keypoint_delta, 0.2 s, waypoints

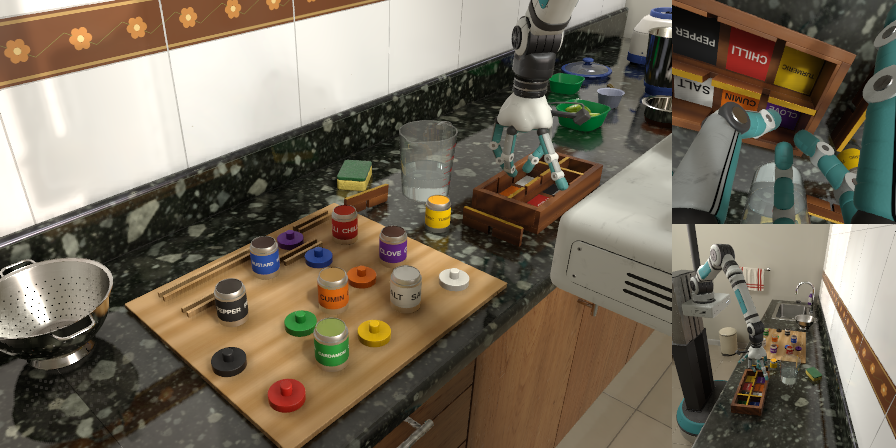R 341 511 1083, -1 100 2, -98 -1 -18, 21, tips 0 -18 147, 108 -35 134, 11 15 147, -11 15 146, -113 -37 129. Base. Camera 1463, -2 50 86, 100 3 0

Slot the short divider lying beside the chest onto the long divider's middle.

R446507438495500516511502481t500500500i504499496m500500500r500500500l499500499 B500500500
